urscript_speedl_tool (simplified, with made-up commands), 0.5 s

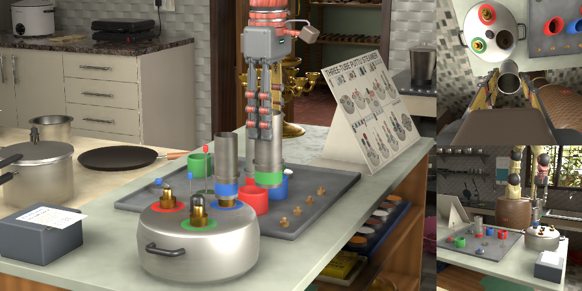R 86 307 1264, 1 100 1, 51 -2 86, 48. Base. Camera 571, 0 26 96, 100 1 0

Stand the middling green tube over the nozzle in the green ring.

speedl(in_tool([0.115, -0.183, -0.014, 0.00, 0.00, 0.00]), a=5)
rq_move(173)
set_base([0.000, 0.000, 0.000])
